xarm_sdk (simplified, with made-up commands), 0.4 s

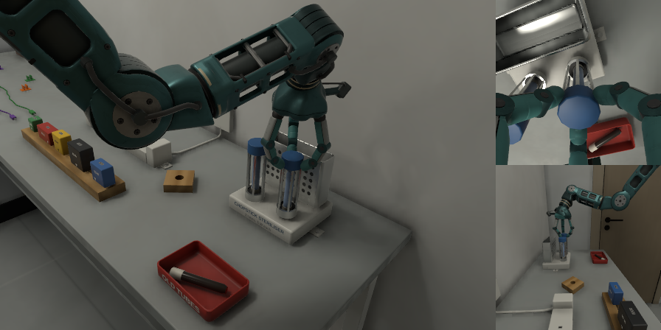R 486 274 1000, -1 -1 -100, -11 -99 1, 33, tips 0 -24 151, 21 12 151, -21 12 151. Base. Camera 355 -341 1352, 7 86 -51, 100 -6 4
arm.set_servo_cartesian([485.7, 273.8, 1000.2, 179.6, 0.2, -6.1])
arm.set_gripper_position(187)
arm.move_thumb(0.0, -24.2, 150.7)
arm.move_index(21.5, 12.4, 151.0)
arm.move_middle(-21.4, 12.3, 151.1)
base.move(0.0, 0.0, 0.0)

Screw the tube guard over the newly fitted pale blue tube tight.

arm.set_servo_cartesian([485.5, 273.8, 1002.1, 180.3, 0.1, -46.3])
arm.set_gripper_position(103)
arm.move_thumb(0.0, 11.8, 126.4)
arm.move_index(-22.3, -12.5, 111.5)
arm.move_middle(23.2, -13.4, 110.7)
base.move(0.2, 0.0, 0.0)
